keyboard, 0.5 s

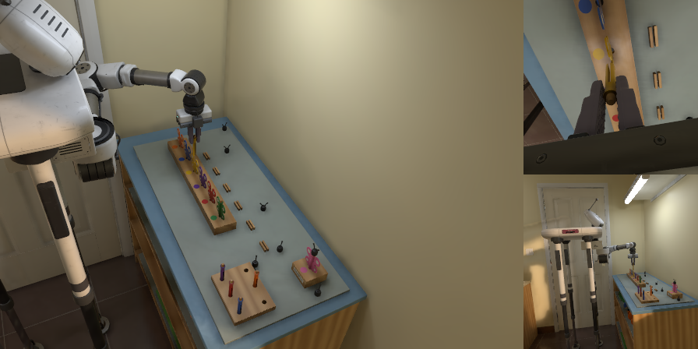R -150 925 1225, 0 100 0, 89 0 45, 13. Base. Camera 1117, 6 66 75, 100 -9 0

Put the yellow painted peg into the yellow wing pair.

> d1 f35 x13
